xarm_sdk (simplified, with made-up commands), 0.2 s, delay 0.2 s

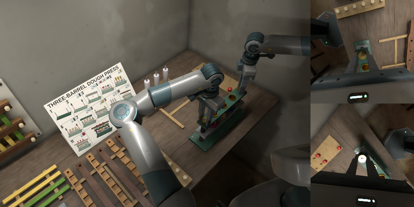R 626 -235 181, 0 0 -100, -91 41 0, 29. L 509 9 181, 0 0 -100, 93 37 0, 31. Base. Camera -39 345 997, 65 -14 -75, -28 -96 -6
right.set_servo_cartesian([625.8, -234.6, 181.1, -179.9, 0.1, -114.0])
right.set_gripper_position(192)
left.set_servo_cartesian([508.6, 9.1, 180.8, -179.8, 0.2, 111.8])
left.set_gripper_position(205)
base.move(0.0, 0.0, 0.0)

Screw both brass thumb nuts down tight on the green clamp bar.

right.set_servo_cartesian([625.5, -234.4, 180.8, -180.0, 0.1, -112.2])
right.set_gripper_position(291)
left.set_servo_cartesian([508.0, 9.6, 180.4, -180.0, 0.0, 113.7])
left.set_gripper_position(305)
